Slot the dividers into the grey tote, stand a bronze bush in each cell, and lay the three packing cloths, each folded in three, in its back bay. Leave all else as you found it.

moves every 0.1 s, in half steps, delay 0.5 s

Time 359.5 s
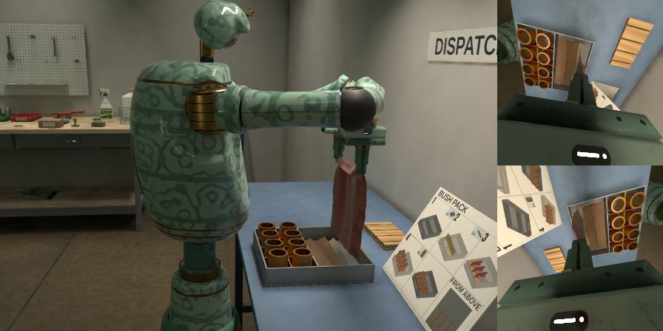C514 R580581548500600500401500490002e555528480 L575581599499600500600501510003e536546656

R504528500 L504528500
R506526501 L504526500
R504524500 L504524500
R503516499 L503518499
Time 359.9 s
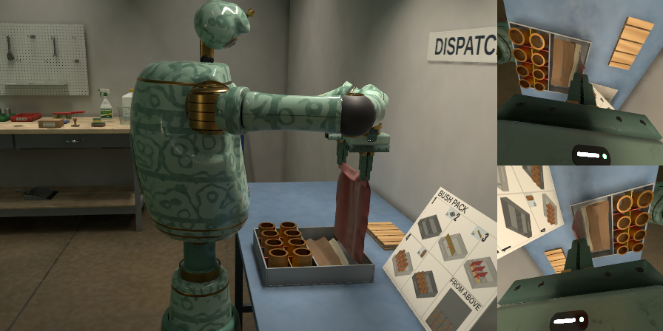C514 R583587549500600500401500490002e556531482 L578587600499600500600501510003e535550654

R500510500 L501510498499500497500
R500504500 L500504500
hold
hold
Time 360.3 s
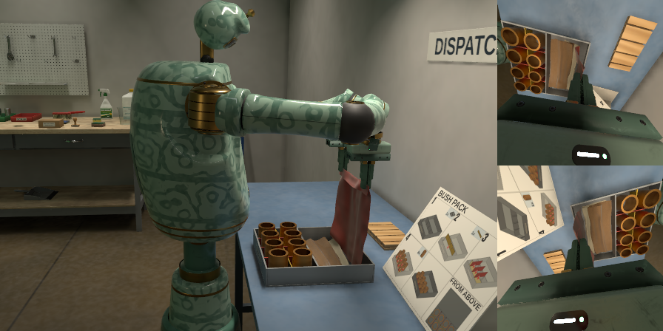C514 R584593549500600500401500490002e556535483 L579593600499600500600501510003e534556653

hold
hold
hold
hold
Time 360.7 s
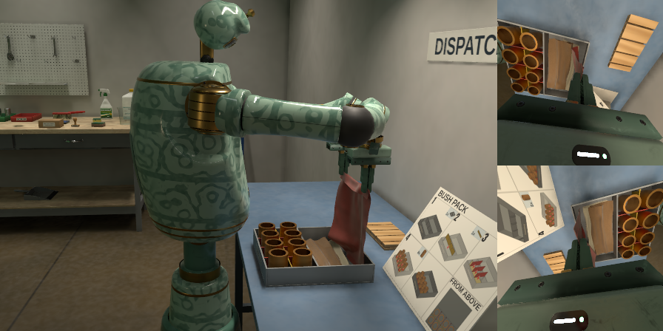C514 R585595549500600500401500490002e556537483 L580595600500600500599500510003e533558652

hold
R496500500 L494500499
R489502498 L489500498
R480502497 L480502497
R476504497 L475504499
R472504497 L471504498501500503500
R469504497 L469504497
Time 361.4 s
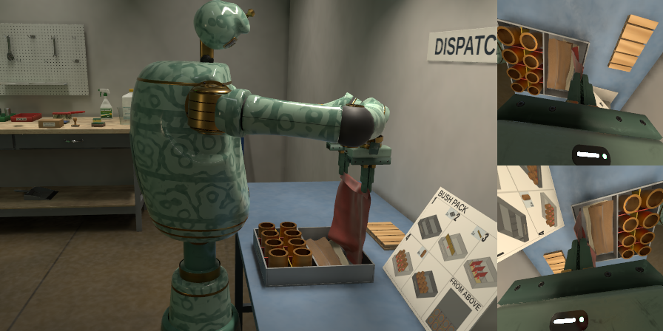C514 R585595549500600500401500490002e556537483 L580595600500600500599500510003e533558652

R469504497 L469504497
R469506497 L469506497
R472510497 L472508497
R473512498 L473512498e490516505
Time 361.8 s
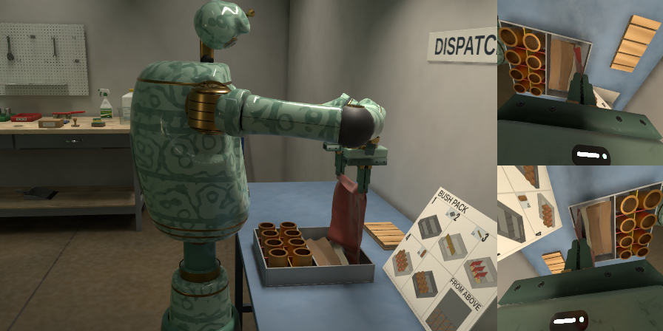C514 R582595549501600500401501490002e555537481 L576595600501600500599499510003e532559654

R478516498 L476518497
R478522498 L478522498
R478524498 L479522499
R480522497 L479522499
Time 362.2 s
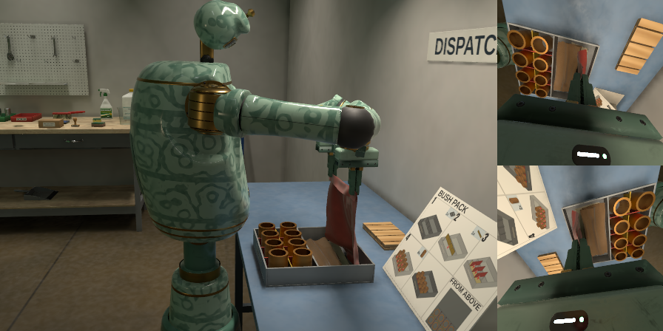C514 R575597549500600500401500490002e555537479 L570597599500600500599500510003e531559657

R480522497 L479524496
R480524497 L479524496
R479524499 L480522497
R480522497 L479522499
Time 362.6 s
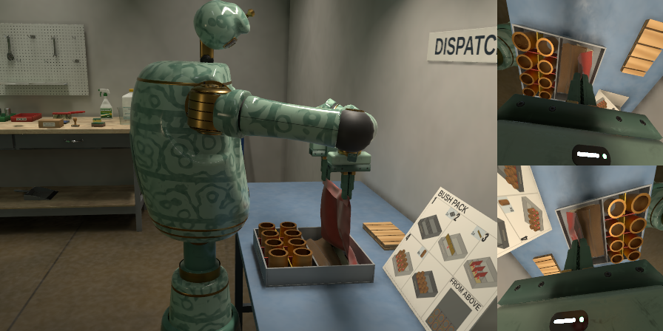C514 R570600548500600500401500490002e554539478 L565600599499600500599501510003e529562658

R478524498 L479524499
R479524499 L480524497
R482522498 L480522497
R482520498 L482518498
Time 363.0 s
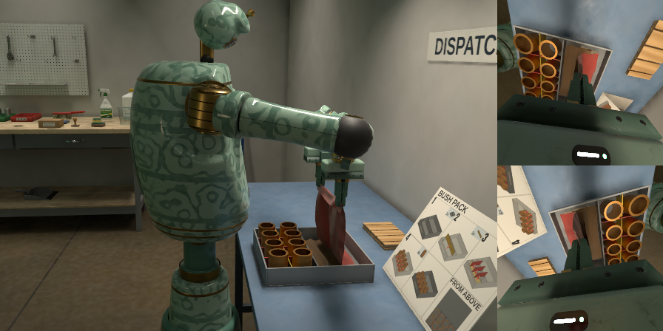C514 R566605548500600500401500490002e553542477 L561605598499600500599500510003e526566659

R487514499 L487514499
R491508499 L491510499e489514498
R496504500 L496504500
hold
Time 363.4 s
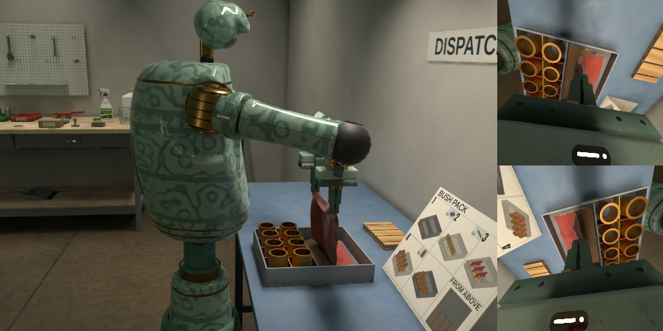C514 R562611547500600500400500490002e553546476 L557611598499600500599501510003e523570660

R498500499
hold
hold
hold
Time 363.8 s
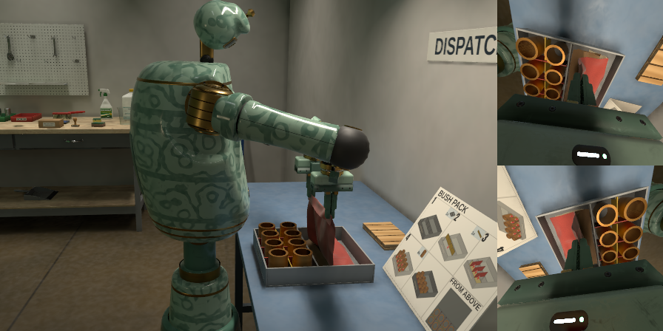C514 R559614547500600500401500490002e552548476 L554614598499600500599501510003e521572660

R497498501 L497498498
R494496499 L494498499
R489494498 L488496500
R485494498 L484494500
R480494497 L480492497
R478492498 L479492499
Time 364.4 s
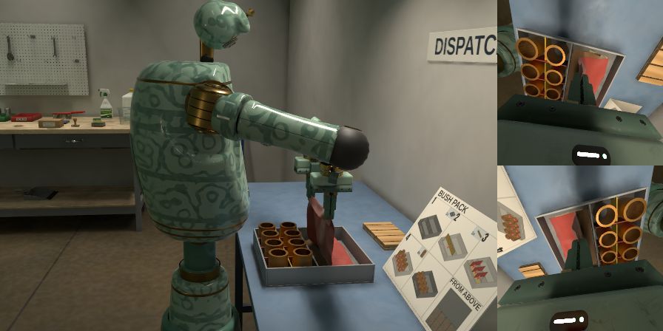C514 R559614547500600500401500490002e552548476 L554614598499600500599501510003e521573660

R479492499 L479492499
R480492497499500502500 L479492499
R480492497e499502497 L480492497498500499500
R482492498 L482494498
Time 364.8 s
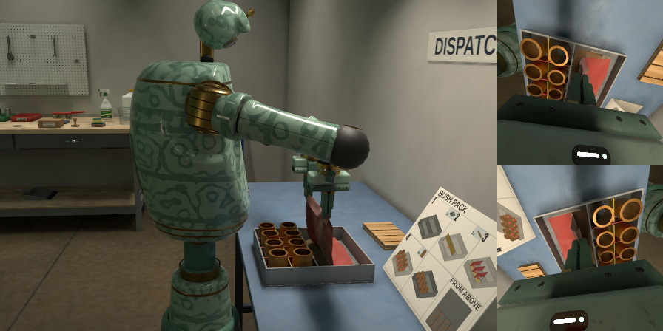C514 R557613547500600500401500490002e552547475 L551613597500600500599500510003e520572661

R487494499 L487494499
R491496499 L493496500
L496498500
hold
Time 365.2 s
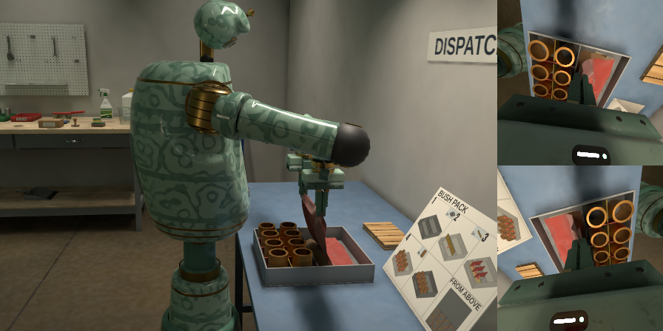C514 R552612546500600500401500490002e552546475 L547612597500600500599500510003e520571662

hold
hold
R502502501 L504502500
R506504501 L509504501
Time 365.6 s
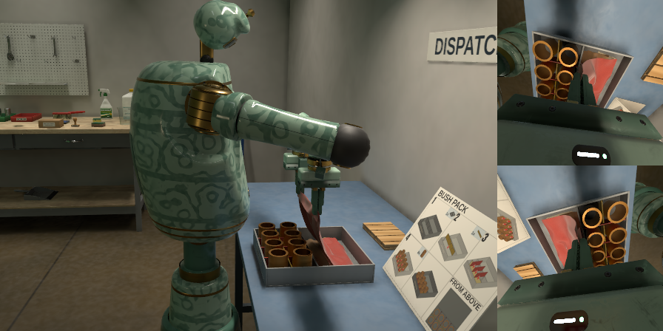C514 R550611546500600500401500490002e552546475 L545611597500600500599500510003e520570663

R513508501 L513508501
R521512501 L521512501
R525514501501500498500 L525514501
R526516504 L525516501e497516486
R526516504 L525516501e497518486
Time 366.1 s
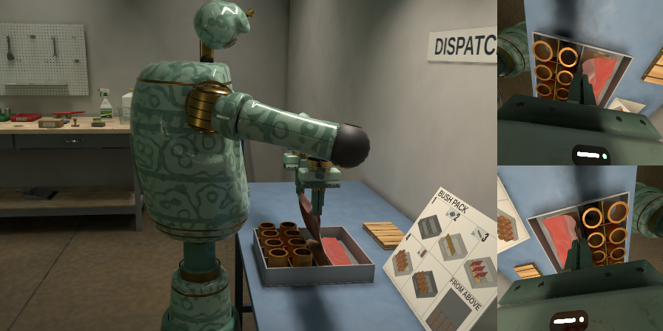C514 R550611546500600500401499490002e552546475 L545611597500600500599500510003e520570663

R525516501 L524516503e498514487
R525516501 L526516504e498512487
R524518503 L525518501
R524518503 L525518501501500498500
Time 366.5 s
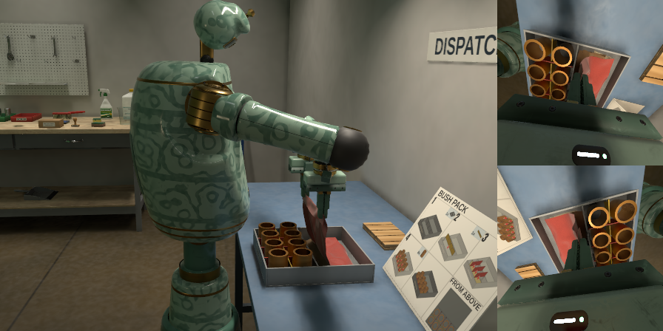C514 R555614547500600500401500490002e552548475 L550614597500600500599500510003e520572662

R524518503 L524518503
R525518501 L524518503
R525518501 L524518503
R527516502 L525516501
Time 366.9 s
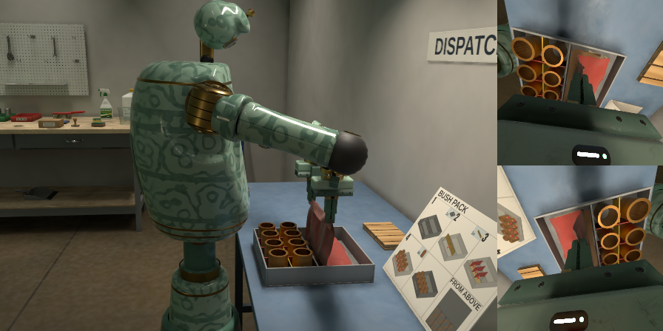C514 R560618547500600500401500490002e551551476 L555618598500600500599500510003e519575659

R526516504 L527516502
R524516503 L527516502
R525518501 L524518503
R525516501 L525518501
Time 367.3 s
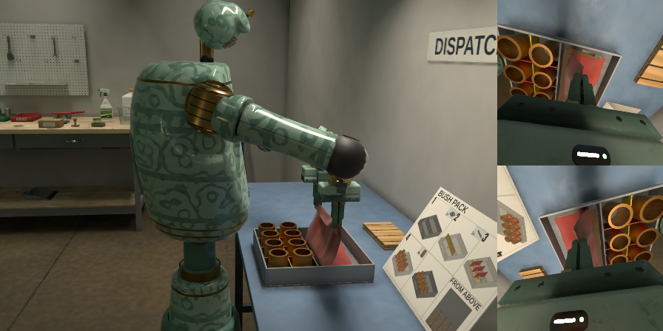C514 R566622548500600500401500490002e551553478 L561622598500600500599500510003e519577656

R524516503 L525516501
R524516503 L526516504
R527518502 L524516503
R527516502 L525516501
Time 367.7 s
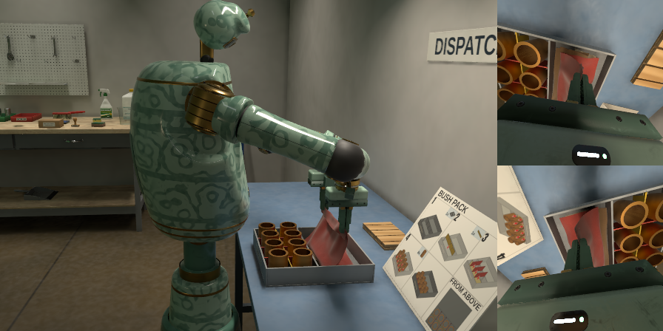C514 R571625548500600500401500490002e551555480 L566625599500600500599500510003e520579654

R524516503 L525516501
R525516501 L527516502
R525518501 L526516504
R524516503 L524516503
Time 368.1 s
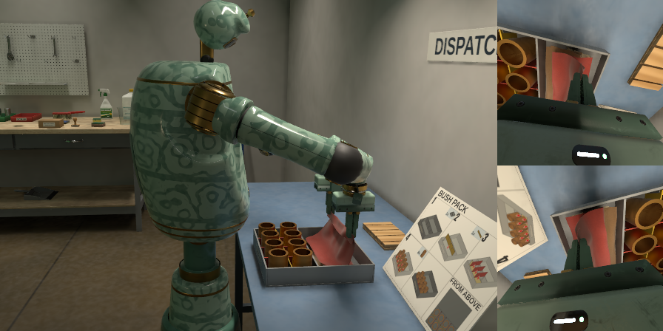C514 R578630549500600500401500490002e551558483 L573630599500600500599500510003e521580649

R522514502 L521514501
R515510502 L516510500
R509506501 L512506500
R504502500
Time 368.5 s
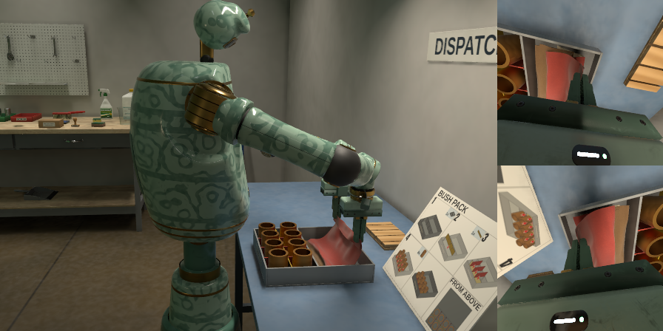C514 R583633549500600500401500490002e551560487 L578633600500600500599500510003e523580646

L500500500
hold
hold
hold
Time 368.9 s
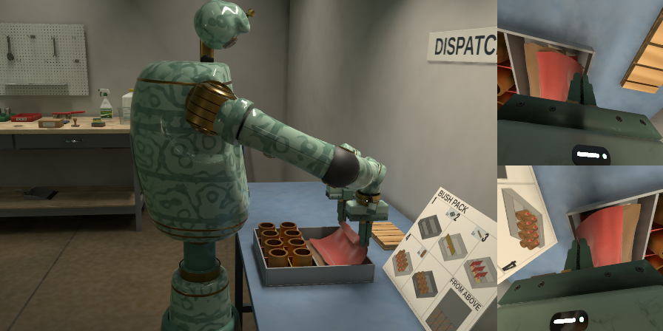C514 R587636550500600500401500490002e551561489 L582636600500600500599500510003e524580643

R498504499501500503500 L497504501501500503500
R496510500500500507500 L497510501499500506500
R496518500498500511500 L496516500498500511500
R496522500499500513500 L493522500498500515500
R491524499498500515500 L490524501500500516500
R487522499498500518500 L487520499500500516500
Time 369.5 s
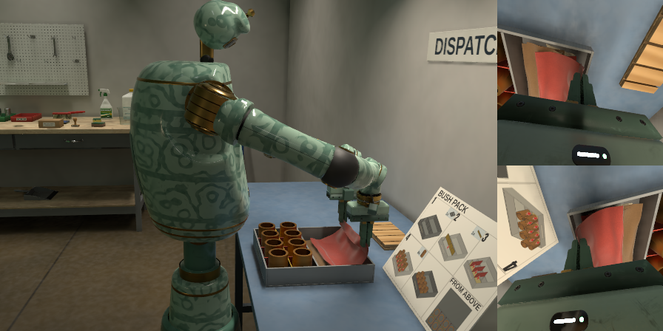C514 R587636550500600500401500490002e551562490 L582636600500600500599500510003e524580643

R480518497498500518500 L480516497500500516500
R473512498498500518500 L474512496498500518500
R469508497497500517500 L471508498498500518500
R469508497498500518500 L469506497498500518500
